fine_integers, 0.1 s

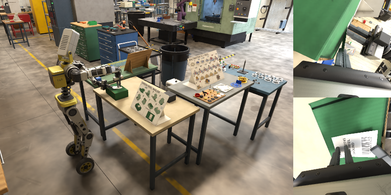R 560 -37 102, 4 0 -100, -100 1 -4, 14. L 471 -24 109, 60 -78 -16, 26 0 97, 0. Base. Camera -454 -1937 1120, 52 70 -48, 80 -60 0
55994,-3673,10178,-21896,22185,-399,1442,47059,-2446,10944,15881,7270,3335,29,0,0,0

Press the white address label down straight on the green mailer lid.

55983,-3694,9902,-21879,22155,-386,1408,47065,-2440,10958,15877,7266,3322,1329,2,7,3
